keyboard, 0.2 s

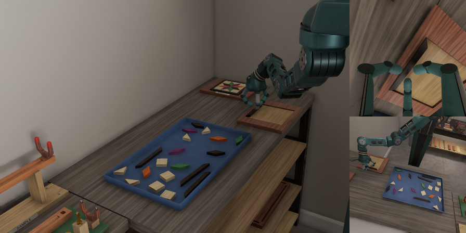R 341 758 1646, 1 100 5, 85 2 -52, 28, tips 0 -22 137, 19 11 136, -19 11 137. Base. Camera 791, -2 43 90, 100 5 0

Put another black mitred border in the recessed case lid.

> a11 r6 w14 i6 q9 l5
